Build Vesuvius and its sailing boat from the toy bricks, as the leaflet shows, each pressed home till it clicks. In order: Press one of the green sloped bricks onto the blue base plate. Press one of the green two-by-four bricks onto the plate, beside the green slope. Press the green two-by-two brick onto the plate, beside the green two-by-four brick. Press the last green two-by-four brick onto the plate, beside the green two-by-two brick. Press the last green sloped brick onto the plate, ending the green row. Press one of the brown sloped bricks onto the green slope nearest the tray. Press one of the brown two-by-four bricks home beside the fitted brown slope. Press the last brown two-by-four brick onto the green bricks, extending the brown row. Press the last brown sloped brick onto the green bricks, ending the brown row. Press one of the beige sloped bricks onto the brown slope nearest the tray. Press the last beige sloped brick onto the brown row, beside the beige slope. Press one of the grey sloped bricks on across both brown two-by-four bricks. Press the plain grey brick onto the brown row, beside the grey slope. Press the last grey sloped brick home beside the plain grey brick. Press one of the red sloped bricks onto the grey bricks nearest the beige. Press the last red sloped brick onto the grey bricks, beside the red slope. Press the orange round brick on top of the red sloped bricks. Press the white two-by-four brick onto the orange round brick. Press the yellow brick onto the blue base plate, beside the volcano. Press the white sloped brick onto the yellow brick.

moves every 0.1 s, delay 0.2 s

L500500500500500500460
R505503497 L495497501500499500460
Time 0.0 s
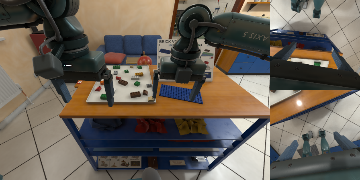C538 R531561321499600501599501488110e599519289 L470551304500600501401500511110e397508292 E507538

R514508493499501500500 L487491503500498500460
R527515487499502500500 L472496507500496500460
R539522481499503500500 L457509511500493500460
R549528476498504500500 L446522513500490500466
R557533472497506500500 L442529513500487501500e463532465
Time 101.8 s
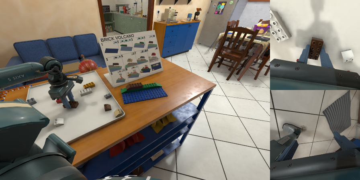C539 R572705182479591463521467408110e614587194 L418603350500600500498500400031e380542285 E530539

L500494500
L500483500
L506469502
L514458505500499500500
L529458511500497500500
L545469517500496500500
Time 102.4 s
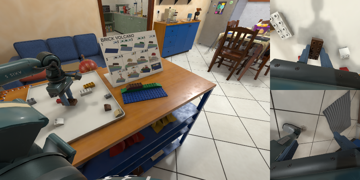C539 R572705182479591463521467408110e614587194 L419596350500600500498500400031e380541285 E530539

L557483522500496500500
L563493523500495500500e531493551
Re498500501 L563499523500494500500e536490549
L563501523501494500500
L562500524501495499500
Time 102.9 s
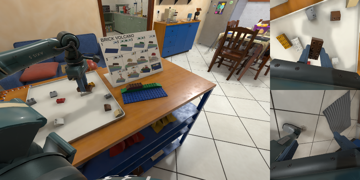C539 R572706182479591463521467408110e614587194 L446583360500600500506500400031e394539311 E530539

L563501523501494499500
L563501523501494499500
L563500523501494499500
L563500524501495499500e557494526
L562501524501495500500
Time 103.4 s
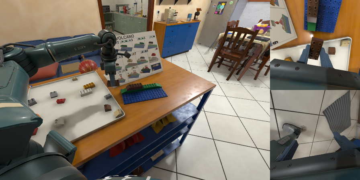C539 R572706182479591463521467408110e614588194 L479583372501600500516500401031e420536331 E530539

L560501523501496500500
L556504521501496500500
L547508518501497499500
L537513514501498499500
L525515510
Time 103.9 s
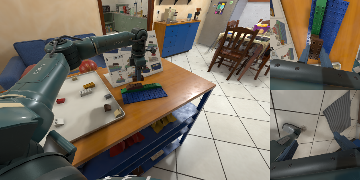C539 R572705182479591463521467408110e614587194 L510584384500600501525501403031e451535339 E530539

L513515506
L504512503
hold
hold
hold
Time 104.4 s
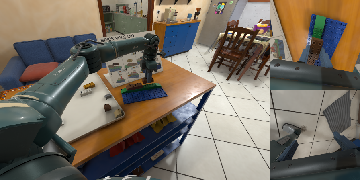C539 R572705182479591463521467408110e614587194 L519590387501600501526501403031e460537339 E530539

L499503500
L499506501
L499509500
L500510500
L499510500
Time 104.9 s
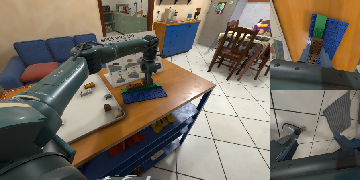C539 R572705182479591463521467408110e614587194 L519592387501600501526501403031e460539339 E530539

L499509500
L498508499
L499506499
L499503500
hold
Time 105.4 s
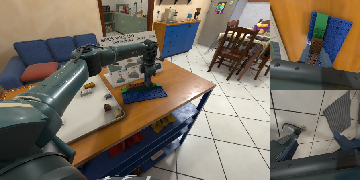C539 R572705182479591463521467408110e614587194 L519596387501600501526501403031e459540339 E530539

hold
L500506500
L500511500
L500515500
L499519500
L499518500
L499517500
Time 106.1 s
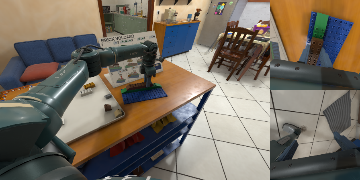C539 R572706182479591463521468408110e614587195 L519598388502600502526502403031e460541340 E530539

L499513500
L499510500
L499506500
L499504500
L499503500
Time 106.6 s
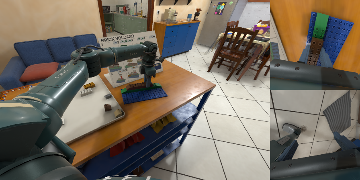C539 R572706182479591463521467408110e614587195 L519598388502600502526502403031e459541340 E530539

hold
hold
L499503500499500501516
hold
L500502500
hold
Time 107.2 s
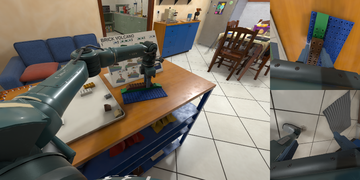C539 R572705182479591463521467408110e614587194 L518599387501600501526501403044e459541339 E530539

L500494500
L500483500
L494473495
L482468486500499500500
L468472477
